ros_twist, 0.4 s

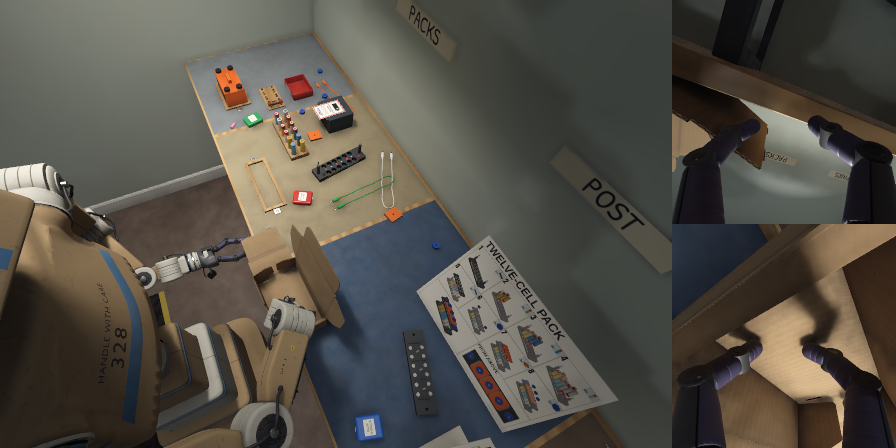R 420 -31 868, 18 26 -95, -84 54 -2, 38, tips 0 -29 146, 0 25 145. L 347 253 853, 99 4 -17, -11 90 -41, 46, tips 0 31 146, 0 -31 147. Base. Camera 382 -319 1869, 24 44 -86, 90 -43 3

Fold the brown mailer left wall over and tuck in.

right_twist: {linear: {x: 0.000, y: 0.000, z: 0.000}, angular: {x: 0.00, y: 0.00, z: 0.00}}
right_gripper: {position: 0.074}
right_thumb: {thumb_x: 0.000, thumb_y: -0.006, thumb_z: -0.001}
right_index: {index_x: 0.000, index_y: 0.009, index_z: 0.001}
left_twist: {linear: {x: 0.008, y: -0.022, z: 0.057}, angular: {x: -0.60, y: 0.13, z: -0.10}}
left_gripper: {position: 0.046}
left_thumb: {thumb_x: 0.000, thumb_y: 0.000, thumb_z: 0.000}
left_index: {index_x: 0.000, index_y: 0.000, index_z: 0.000}
cmd_vel: {linear: {x: 0.000, y: 0.000}, angular: {z: 0.000}}
